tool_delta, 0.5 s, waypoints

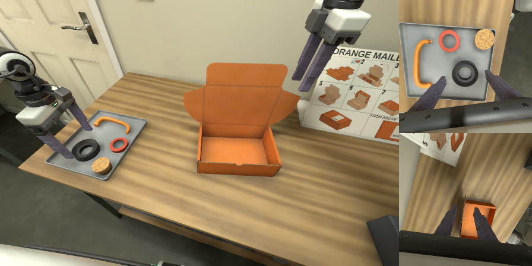R 278 243 402, 0 100 0, -5 0 -100, 44. L -399 424 339, 1 100 0, -6 0 -100, 105. Base. Head 9 49. Camera 1296, 0 75 66, 100 0 0

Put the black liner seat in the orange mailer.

R500500501 L497498549500499500500 B500500500 E500500
